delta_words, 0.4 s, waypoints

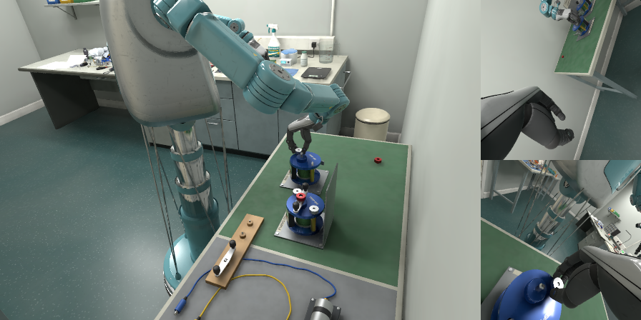R 146 558 918, 0 100 0, -74 0 68, 15, tips 13 32 124, 23 61 125, 5 61 124. L 69 446 1499, 24 94 24, -70 0 72, 11, tips 16 -28 124, 16 -65 125, 6 -43 74. Base. Camera 656, -5 53 84, 100 9 0

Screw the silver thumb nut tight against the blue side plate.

R away 1 cw 9 close 14t506523491i499491497m500490495 L right 0t500500500i500501500m500500499
